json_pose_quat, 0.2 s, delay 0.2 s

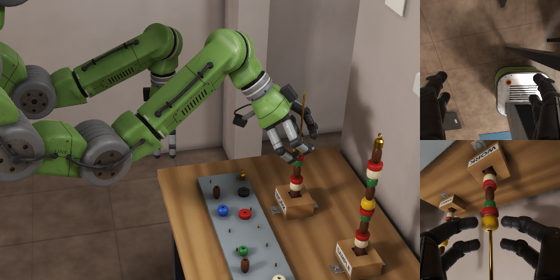R 662 -34 153, 61 -23 -76, 34 94 0, 30, tips 18 -23 131, 18 23 131, -18 22 131, -18 -23 131. L 383 271 4, 0 0 -100, -5 -100 0, 126, tips 18 74 147, 18 -74 147, -18 -74 147, -18 74 147. Base. Camera 384 -1052 843, 7 84 -54, 100 -8 0
{"right": {"position": [0.662, -0.034, 0.153], "rotation": [0.342, 0.162, 0.924, -0.062], "gripper": 0.030, "thumb": [0.018, -0.023, 0.131], "index": [0.018, 0.023, 0.131], "middle": [-0.018, 0.022, 0.131], "ring": [-0.018, -0.023, 0.131]}, "left": {"position": [0.383, 0.271, 0.004], "rotation": [0.001, -1.000, 0.025, -0.001], "gripper": 0.126, "thumb": [0.018, 0.074, 0.147], "index": [0.018, -0.074, 0.147], "middle": [-0.018, -0.074, 0.147], "ring": [-0.018, 0.074, 0.147]}, "base": [0.000, 0.000, 0.000]}

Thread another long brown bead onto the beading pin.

{"right": {"position": [0.602, -0.037, 0.144], "rotation": [0.341, 0.179, 0.920, -0.069], "index": [0.018, 0.024, 0.131], "middle": [-0.018, 0.023, 0.131], "ring": [-0.018, -0.023, 0.130]}}
